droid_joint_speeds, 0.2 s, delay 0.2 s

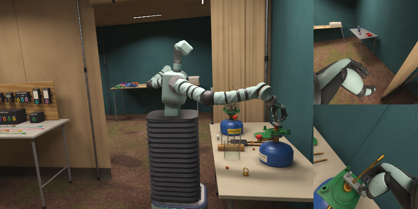R joints 56 60 -25 56 101 -77 8, 631 -440 263, -1 12 -99, 98 20 1, 19, tips 12 25 105, 17 57 105, 3 57 105. L joints -67 23 93 115 124 -86 74, -2 621 388, 64 -19 -74, -7 -98 19, 30, tips 13 -18 104, 18 -61 105, 3 -60 105. Torso joints 262. Base. Camera 244 -1858 638, -20 96 -18, 98 19 -7

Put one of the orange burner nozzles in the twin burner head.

[-0.65, 0.36, 0.38, 0.32, 0.60, -0.17, -0.42, 0.65, 0.000, 0.000, 0.000, 0.000, 0.000, 0.000, 0.000, 0.000, 0.000, 0.00, 0.00, 0.00, 0.00, 0.00, 0.00, 0.00, 0.62, 0.000, 0.000, 0.000, 0.000, 0.000, 0.000, 0.000, 0.000, 0.000, 0.000, 0.000, 0.000, 0.00]
